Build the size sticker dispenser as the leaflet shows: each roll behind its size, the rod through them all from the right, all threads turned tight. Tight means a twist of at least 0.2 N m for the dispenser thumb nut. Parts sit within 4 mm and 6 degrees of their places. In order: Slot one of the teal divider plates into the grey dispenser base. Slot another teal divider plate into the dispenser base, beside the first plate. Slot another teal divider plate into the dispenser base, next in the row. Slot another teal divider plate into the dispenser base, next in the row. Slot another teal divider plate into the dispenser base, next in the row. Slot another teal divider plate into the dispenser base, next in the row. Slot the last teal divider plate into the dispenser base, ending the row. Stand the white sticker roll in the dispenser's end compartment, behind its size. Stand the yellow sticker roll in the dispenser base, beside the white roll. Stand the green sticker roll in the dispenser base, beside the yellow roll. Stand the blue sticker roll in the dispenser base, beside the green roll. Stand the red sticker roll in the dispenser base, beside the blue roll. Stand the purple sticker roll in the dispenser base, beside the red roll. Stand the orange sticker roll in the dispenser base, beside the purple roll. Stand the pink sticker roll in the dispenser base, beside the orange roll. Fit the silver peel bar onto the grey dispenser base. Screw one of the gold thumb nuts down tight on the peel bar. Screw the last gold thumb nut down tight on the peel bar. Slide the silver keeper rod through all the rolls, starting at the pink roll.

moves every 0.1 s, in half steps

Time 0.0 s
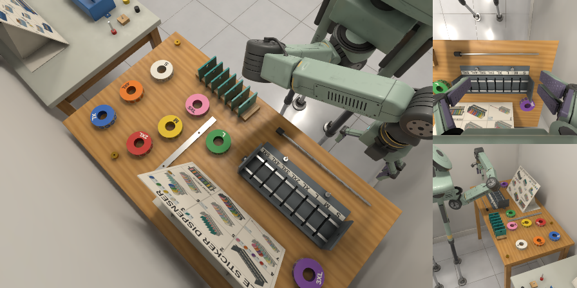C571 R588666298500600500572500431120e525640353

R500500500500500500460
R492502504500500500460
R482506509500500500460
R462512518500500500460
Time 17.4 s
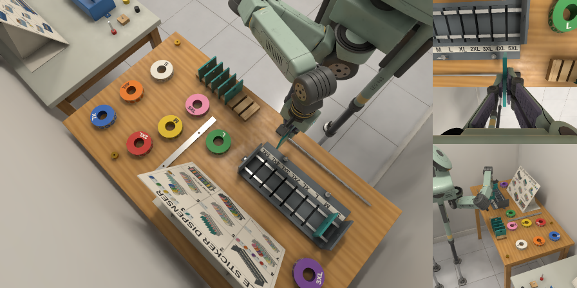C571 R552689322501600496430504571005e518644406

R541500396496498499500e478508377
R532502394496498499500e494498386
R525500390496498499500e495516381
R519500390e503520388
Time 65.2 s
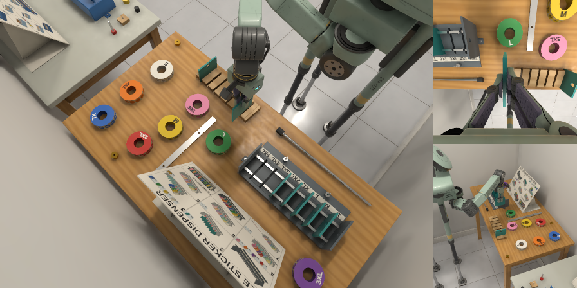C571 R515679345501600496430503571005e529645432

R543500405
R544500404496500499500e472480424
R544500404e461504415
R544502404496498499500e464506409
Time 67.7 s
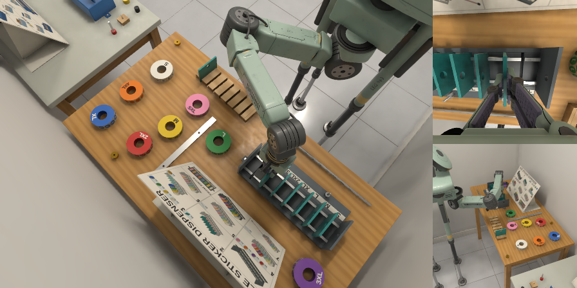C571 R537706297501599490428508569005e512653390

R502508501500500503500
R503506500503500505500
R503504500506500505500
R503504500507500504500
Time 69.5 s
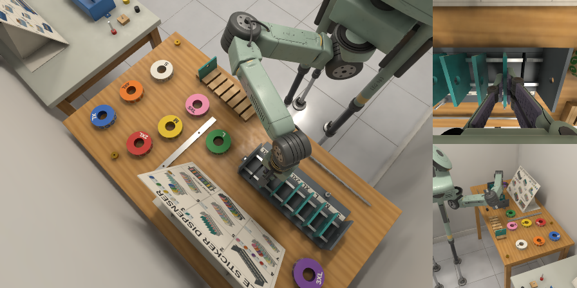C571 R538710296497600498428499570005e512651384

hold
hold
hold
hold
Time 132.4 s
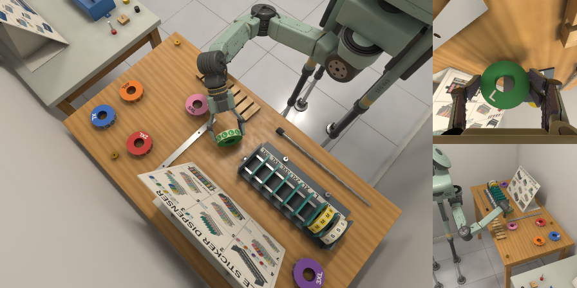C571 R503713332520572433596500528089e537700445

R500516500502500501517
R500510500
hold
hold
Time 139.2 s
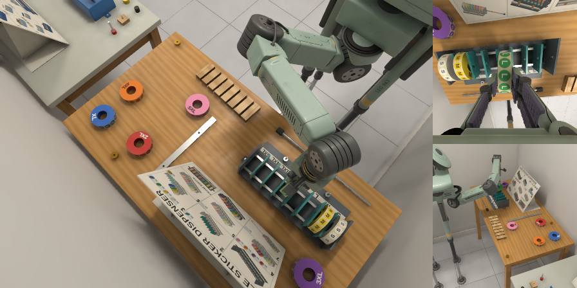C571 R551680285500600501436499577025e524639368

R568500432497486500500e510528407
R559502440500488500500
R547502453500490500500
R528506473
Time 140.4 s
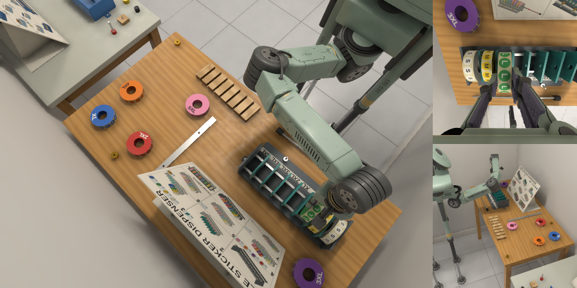C571 R565687269500600500428500569025e527645349

R498556499
R497554500
R500538500
R502520501
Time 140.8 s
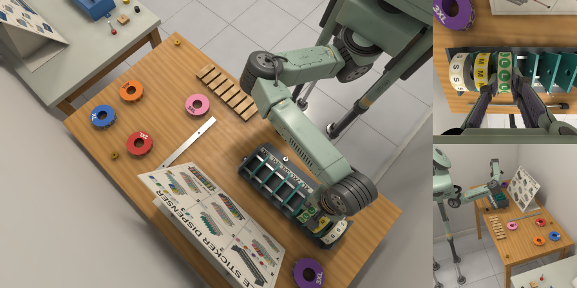C571 R565699269500600500428500569025e525649349

R502508501
hold
hold
hold
R500500500500500500510
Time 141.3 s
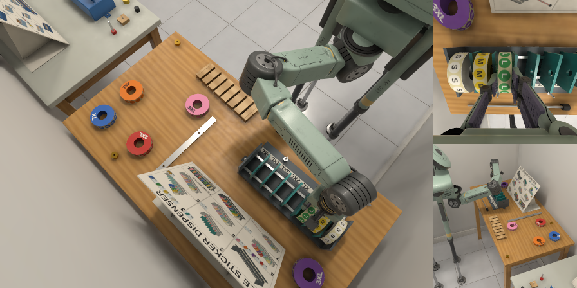C571 R565699269500600500428500569025e525650349

R500500500500500500506
hold
hold
hold
hold
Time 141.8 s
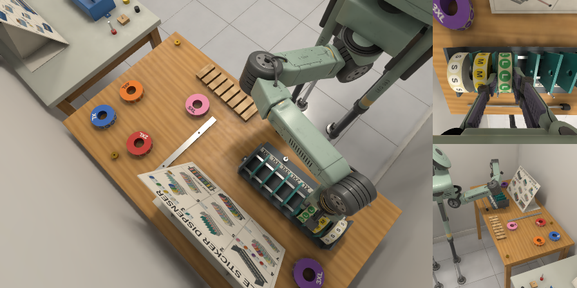C571 R565699269500600500428500569031e525650349

R500486500
R497470500
R492454504500502500500
R481448507499504502500
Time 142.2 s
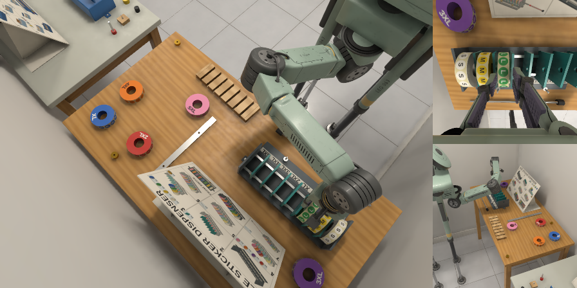C571 R564692270500600500428500570031e525647350

R459466521498506506500
R433488533498508509540e482498550
R416504541497510510540
R407510545495510512540
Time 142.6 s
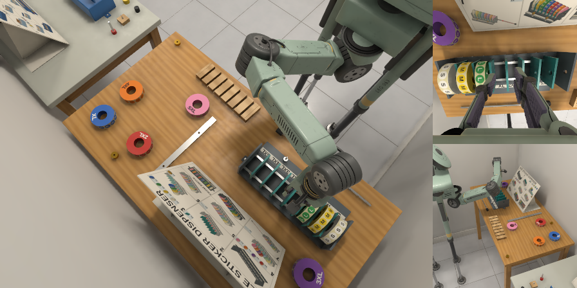C571 R548690277493600497433498575040e522646360

R403510547495512512540
R406510546495512512540
R402512548495512512540
R403510547495512512540
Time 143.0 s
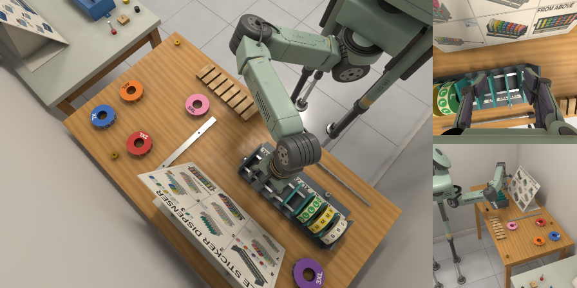C571 R527692287485599494441496580075e519647377

R406510546495512512536
R402510548497512513500
R403510547495510512500e496516557
R406510546495510512500e497518553
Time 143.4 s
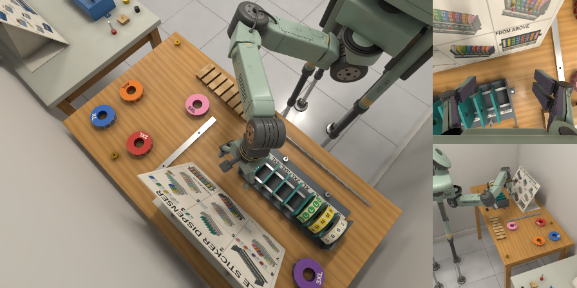C571 R508694296477597492447494585106e517649390

R402510548495512512500
R403508547495512512500
R406508546496512515500
R402510548496512515500
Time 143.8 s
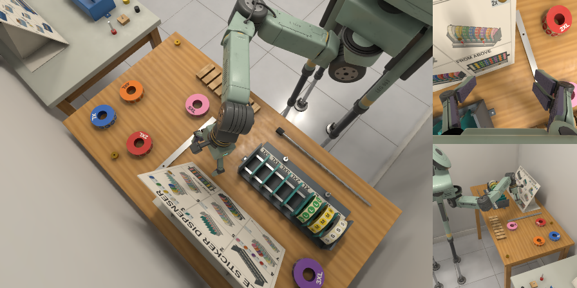C571 R487696307467594492456492589106e518652401

R406510546495512512500
R402510548495514512500
R402510548494512513500
R405510548494512513500
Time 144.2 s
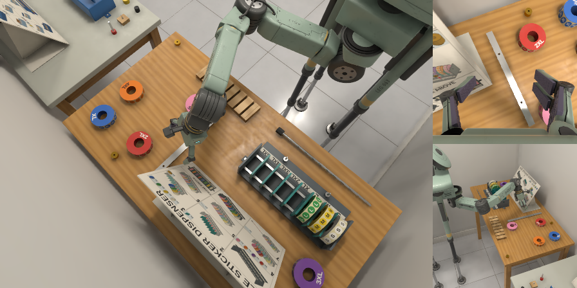C571 R465698317458591491465492593106e519655408

R405510548494512513500
R405510545494512513500
R403510547494512513500
R403510547497512513500
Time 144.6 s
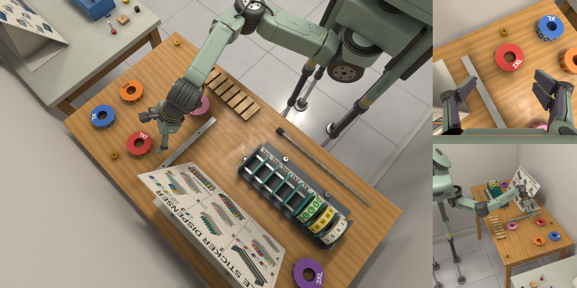C571 R444701328450586492474494596106e518659412

R403508547497512513500
R405508545494512513500
R403510547494512513500
R403510547494512513500
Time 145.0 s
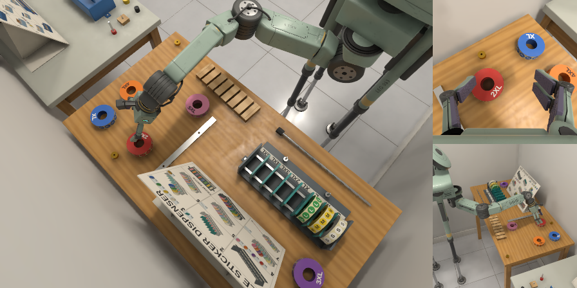C571 R420703340441581495484495599106e517664410

R405510545494512513500
R405508545496512515500
R403508544496510515500
R407508542494510513500
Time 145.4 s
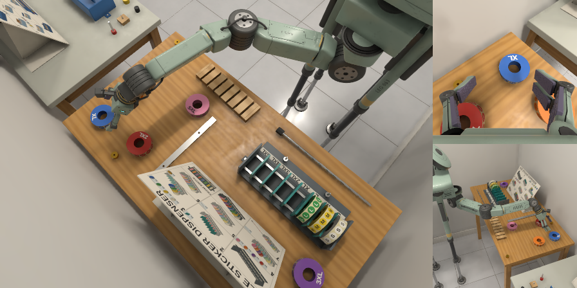C571 R398705351434575497493498600106e514669404

R419510537495510512500
R440508525497508510500
R464514514
R483518504499502504500
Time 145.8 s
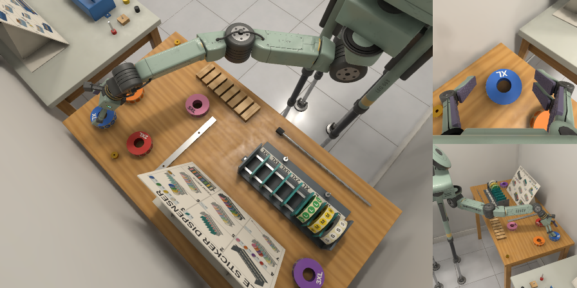C571 R388707356430572499498500600106e512673395

R496512499
hold
R500502497
hold
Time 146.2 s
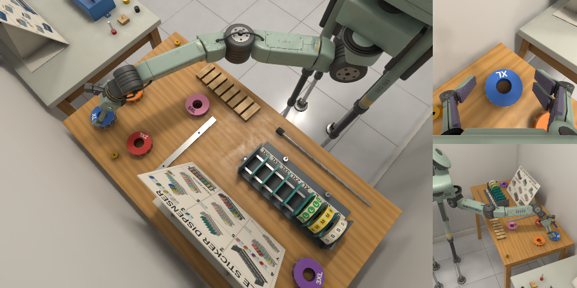C571 R387709356429571499498500600106e512674395

hold
R500508497
R498520496
R498538496
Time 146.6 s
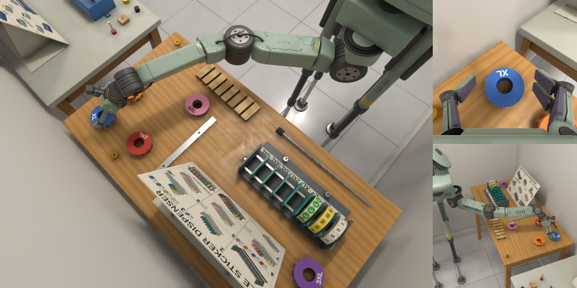C571 R387712356429571499498500600106e512675394

R497548497
R498542499
R500528500
R502514501
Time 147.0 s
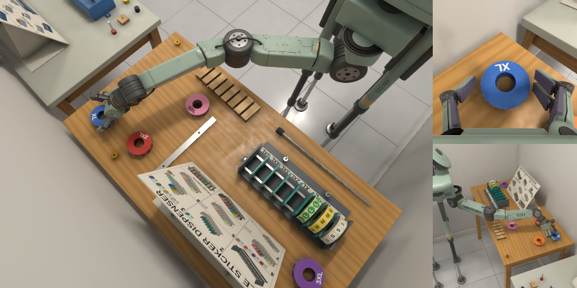C571 R386720355429571499498500600106e512679394

R500504500
hold
R500500500500500500460
R500500500500500500460
R500500500500500500460
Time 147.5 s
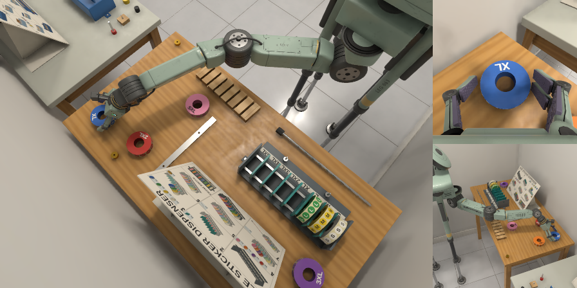C571 R386721355429571499498500600099e512679394

R500500500500500500460
R500500500500500500460
R500500500500500500490
R500500500500500500490
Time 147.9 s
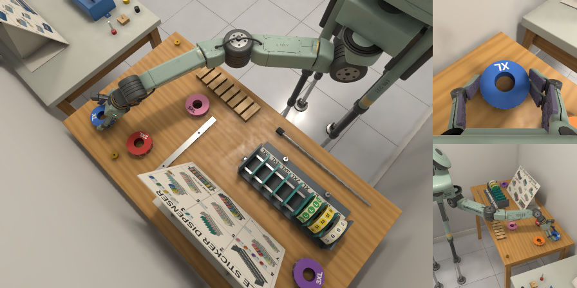C571 R386720355429571499498500600089e512679394

R500500500500500500490
hold
hold
hold
hold
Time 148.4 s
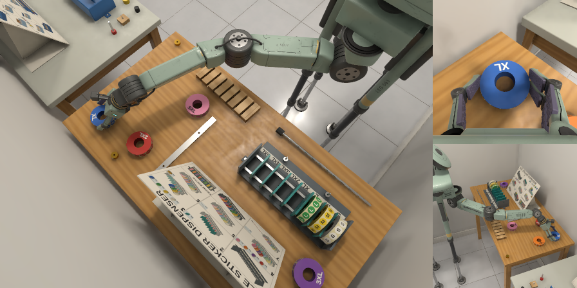C571 R386720355429571499498500600089e512679394

R500486500
R501470498
R508462499497504495500
R520466498491510489500
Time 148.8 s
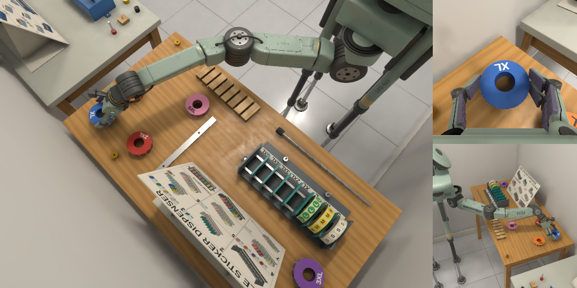C571 R388715355431573499500502600089e512677394

R537478497484518479500
R552490494477524468500
R565496492471528460500
R576498491466532453500
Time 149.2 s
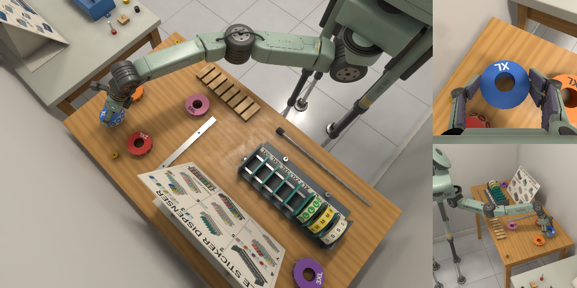C571 R400712354451587495522518596089e512672393

R579498490465536452500
R579496490465536452500
R580496492465536452500
R580496492466534450500
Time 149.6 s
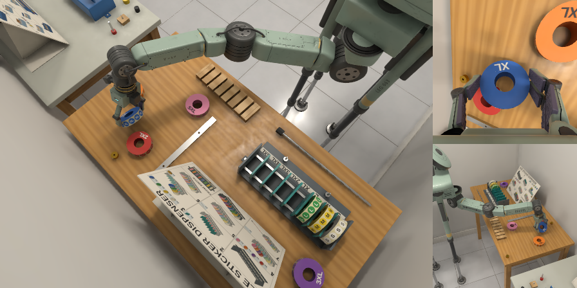C571 R417712352480596480555528579089e512671395

R579496490466534450500
R580496489463536451500
R579496490463536451500
R580494492463534451500
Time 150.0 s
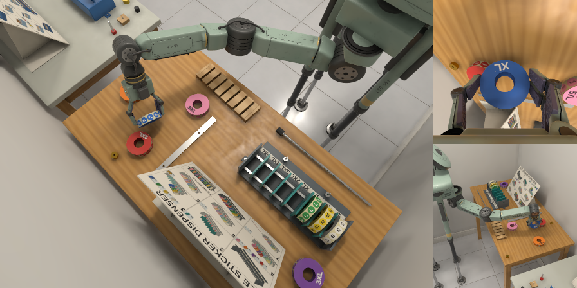C571 R432711350503591459580523556089e514676404

R576494491465532452500
R570494491468532455500
R555494494473526464500
R541498495478518474500e517552535
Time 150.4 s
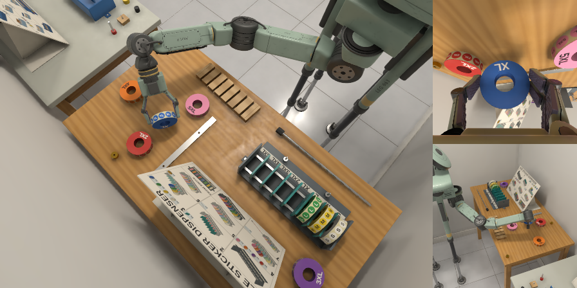C571 R448709348517575436595504531089e518687418

R524508497486510483500
R513516497
R504510498498502496500
hold
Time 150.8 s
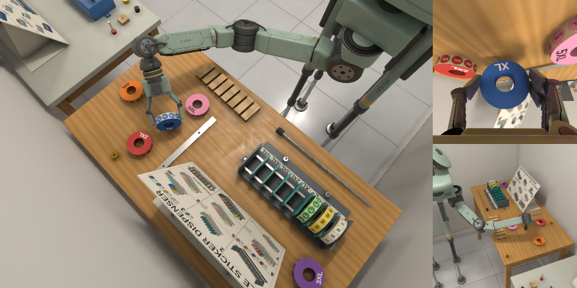C571 R450712348520571432596500527089e519693420

R499500502500500500500
hold
hold
R500506500
